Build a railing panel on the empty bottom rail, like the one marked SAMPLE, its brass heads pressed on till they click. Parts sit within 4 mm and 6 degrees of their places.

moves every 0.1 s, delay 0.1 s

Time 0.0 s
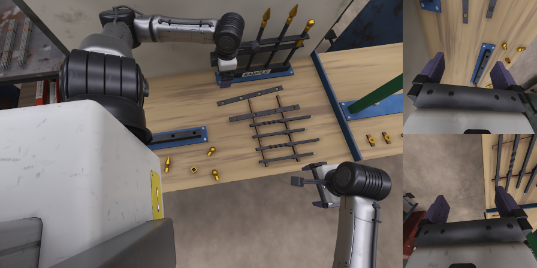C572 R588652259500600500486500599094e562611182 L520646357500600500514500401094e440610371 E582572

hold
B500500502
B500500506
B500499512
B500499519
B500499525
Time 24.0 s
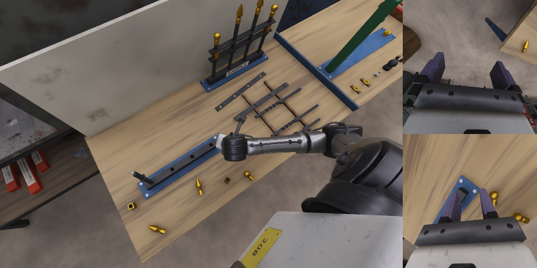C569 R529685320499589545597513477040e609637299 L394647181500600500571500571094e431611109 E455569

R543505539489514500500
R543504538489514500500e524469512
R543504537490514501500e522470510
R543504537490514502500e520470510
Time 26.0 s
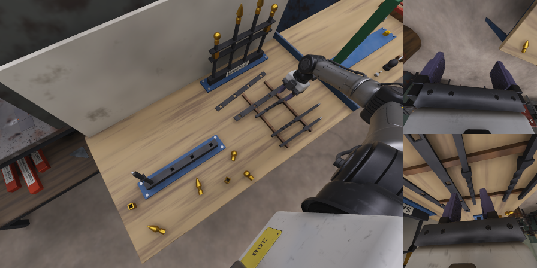C569 R599691376477596484555500417040e627609312 L394647181500600500571500571094e431611109 E455569

R499501500
R494504497
R489510494
R483522490501500500500
R481531489
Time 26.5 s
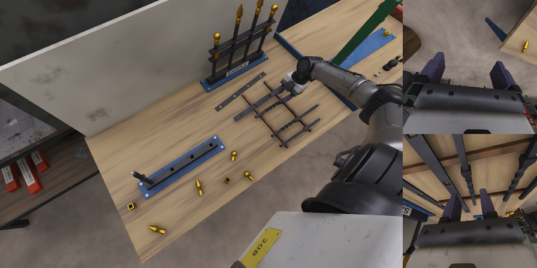C569 R596694374477596485555500417040e625612311 L394647181500600500571500571094e431611109 E455569

R487532491
R494527497500500500460
R499521500
R500516500
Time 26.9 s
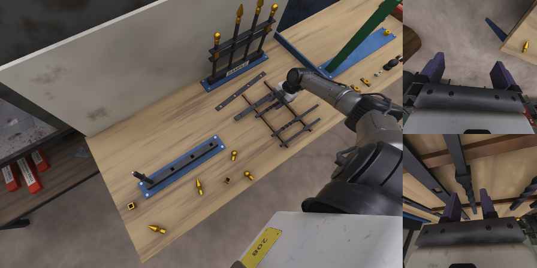C569 R592707371477596485555500417039e619620310 L394647181500600500571500571094e431611109 E455569

R500509500
hold
R501500501
hold
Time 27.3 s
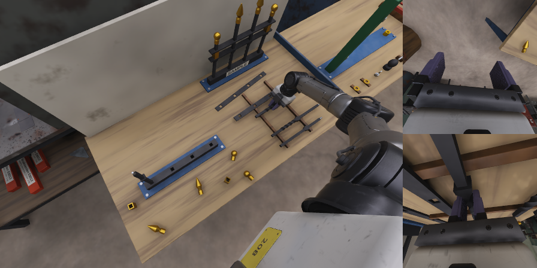C569 R592710371477596485555500417016e617622311 L394647181500600500571500571094e431611109 E455569

hold
R500499500
R500495500
R500489501
R501479502
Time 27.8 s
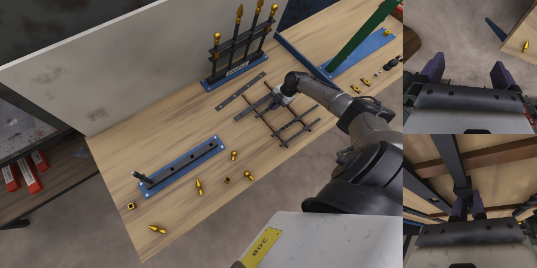C569 R592709371477596485555500417016e618621310 L394647181500600500571500571094e431611109 E455569

R501474502
R501475501
R500483500
R499491500
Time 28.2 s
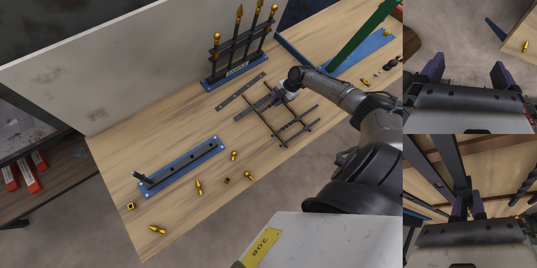C569 R592699371477596485555500417016e624615310 L394647181500600500571500571094e431611109 E455569

R500496500
hold
hold
hold
hold
